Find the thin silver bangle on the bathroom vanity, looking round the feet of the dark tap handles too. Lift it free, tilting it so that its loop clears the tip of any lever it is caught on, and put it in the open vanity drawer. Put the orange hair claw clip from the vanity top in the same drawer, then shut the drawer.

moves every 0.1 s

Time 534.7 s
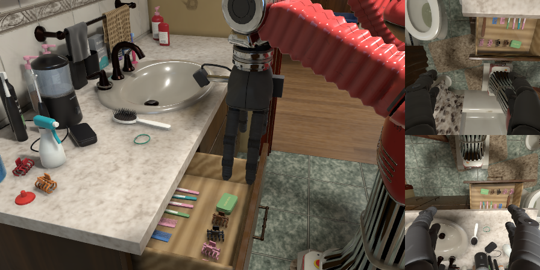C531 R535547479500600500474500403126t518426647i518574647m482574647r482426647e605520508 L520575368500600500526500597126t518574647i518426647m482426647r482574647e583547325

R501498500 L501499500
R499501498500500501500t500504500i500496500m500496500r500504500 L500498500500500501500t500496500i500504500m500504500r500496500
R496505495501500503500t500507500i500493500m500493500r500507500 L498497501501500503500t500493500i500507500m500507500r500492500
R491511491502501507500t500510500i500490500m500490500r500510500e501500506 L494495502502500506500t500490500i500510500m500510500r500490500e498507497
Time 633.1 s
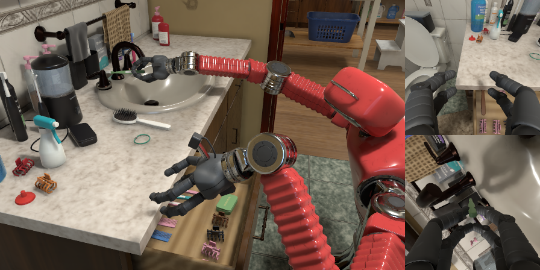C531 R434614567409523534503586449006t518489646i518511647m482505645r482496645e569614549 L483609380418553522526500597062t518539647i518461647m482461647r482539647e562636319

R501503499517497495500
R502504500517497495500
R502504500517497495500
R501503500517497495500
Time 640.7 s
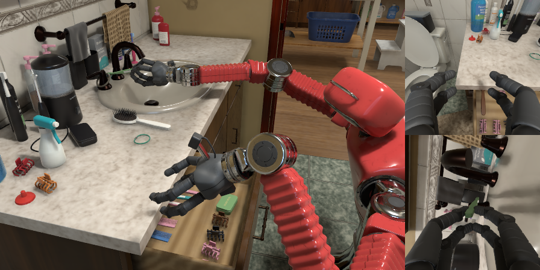C531 R433613562407508535515597519006t518487647i518509645m482505645r482496645e570612551 L483609380418553522526500597062t518539647i518461647m482461647r482539647e562636319

hold
hold
R501497499501499503500
R501497499502499504500
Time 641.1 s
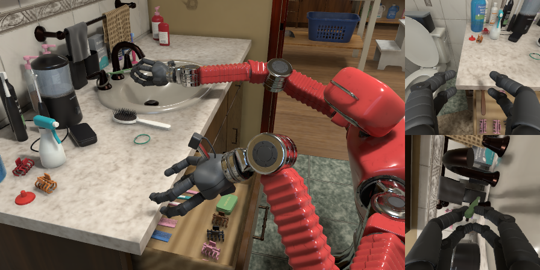C531 R433613561406505534513597520006t518487647i518509645m482505645r482496645e570613551 L483609380418553522526500597062t518539647i518461647m482461647r482539647e562636319

R501498499502500505500
R501497497503500506500
R501497497502499505500
R501497499501499503500t501533479i499459470
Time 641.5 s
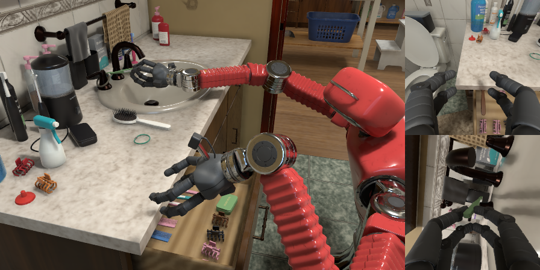C531 R433613561406499534507597523006t518487647i518509645m482505645r482496645e570615553 L483609380418553522526500597062t518539647i518461647m482461647r482539647e562636319

hold
hold
hold
R501498500500499500500
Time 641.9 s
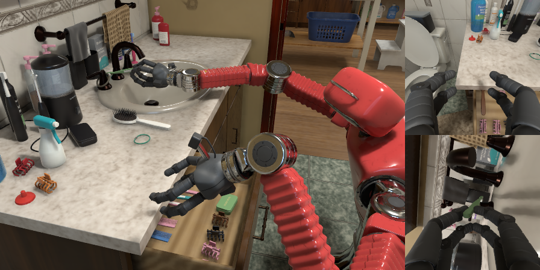C531 R433613561406499534507597523006t519487647i518509645m482505645r482496645e570615553 L483609380418553522526500597062t518539647i518461647m482461647r482539647e562636319

R501500500499499498500
R501502501499498498500t500534479i499459471e501494499
R501503501500498498500e501498501
R501504502499499499500e500502502
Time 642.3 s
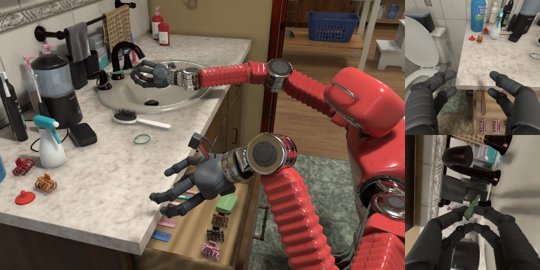C531 R434615561405502532510597522006t519487647i518509645m482505645r482496645e571613553 L483609380418553522526500597062t518539647i518461647m482461647r482539647e562636319

R501506502
R501505501
R501505501499500499500
R501504502
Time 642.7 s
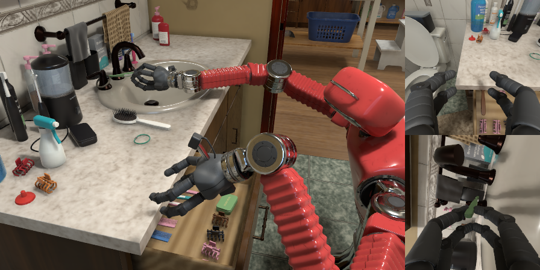C531 R434618562405504532511597521006t519487647i518509645m482505645r482496645e571615554 L483609380418553522526500597062t518539647i518461647m482461647r482539647e562636319

R501502502
R501501501
R501500500t500534478i500460472
hold
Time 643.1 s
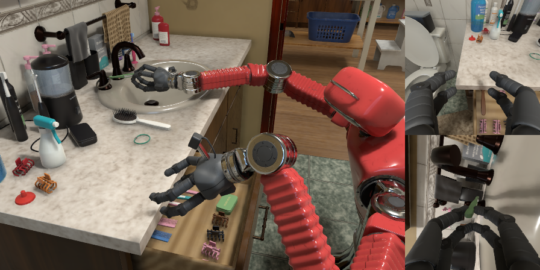C531 R434619562405504532511597521006t519487647i518509645m482505645r482496645e571615554 L483609380418553522526500597062t518539647i518461647m482461647r482539647e562636319

hold
hold
R500497500503499499500
R500496500506499498500
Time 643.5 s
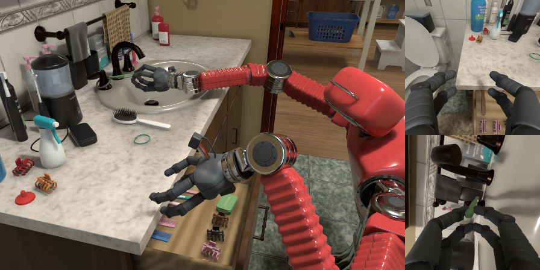C531 R433619562405504531511597522006t519487647i518509645m482505645r482496645e571615554 L483609380418553522526500597062t518539647i518461647m482461647r482539647e562636319

R500495499510498497500
R501495499512498497500
R501496500513497497500
R501497500514497496500
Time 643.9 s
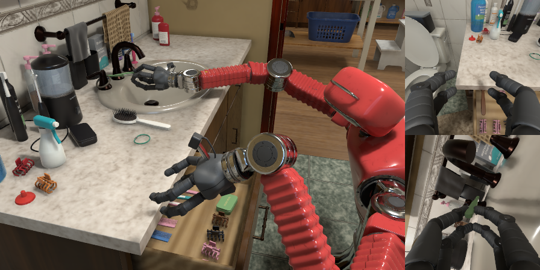C531 R433618562404503529515590541006t519487647i518509645m482505645r482496645e572613554 L483609380418553522526500597062t518539647i518461647m482461647r482539647e562636319

R502498501515497496500
R502498500515497496500
R502498501515497495500
R501498501514497495500e501499502
